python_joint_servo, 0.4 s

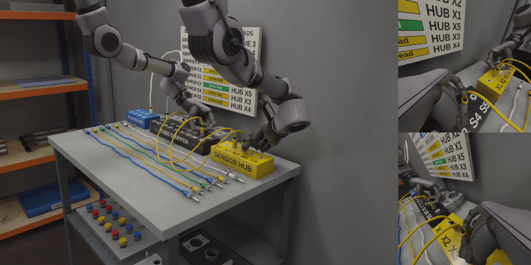R joints 21 1 46 56 -67 -34, 438 -94 941, -46 57 -69, 85 50 -16, 1, tips 14 34 108, 22 56 110, 5 45 63, -12 43 55, -28 40 51. L joints 13 -1 60 49 -64 -33, 438 95 942, -36 -51 -78, -88 48 9, 1, tips 12 -34 108, 22 -56 110, 5 -45 63, -12 -43 56, -28 -40 51. Torso joints 765. Base. Camera -277 -724 1309, 61 72 -32, 76 -65 1
right.servo_j([0.363, 0.012, 0.801, 0.969, -1.176, -0.597])
right.gripper.move(0.001)
right.move_thumb(0.014, 0.034, 0.108)
right.move_index(0.022, 0.056, 0.110)
right.move_middle(0.005, 0.045, 0.063)
right.move_ring(-0.012, 0.043, 0.055)
right.move_little(-0.028, 0.040, 0.051)
left.servo_j([0.227, -0.016, 1.050, 0.858, -1.122, -0.570])
left.gripper.move(0.001)
left.move_thumb(0.012, -0.034, 0.108)
left.move_index(0.022, -0.056, 0.110)
left.move_middle(0.005, -0.045, 0.063)
left.move_ring(-0.012, -0.043, 0.056)
left.move_little(-0.028, -0.040, 0.051)
torso.move(0.765)
base.move(0.000, 0.000, 0.000)

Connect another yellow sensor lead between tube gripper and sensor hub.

right.servo_j([0.351, 0.011, 0.830, 0.963, -1.186, -0.583])
right.gripper.move(0.000)
right.move_thumb(0.019, 0.055, 0.096)
right.move_index(0.021, 0.035, 0.094)
right.move_little(-0.027, 0.039, 0.051)
left.servo_j([0.221, -0.014, 1.063, 0.859, -1.126, -0.569])
left.gripper.move(0.000)
left.move_thumb(0.019, -0.056, 0.096)
left.move_index(0.020, -0.035, 0.095)
left.move_little(-0.027, -0.039, 0.052)
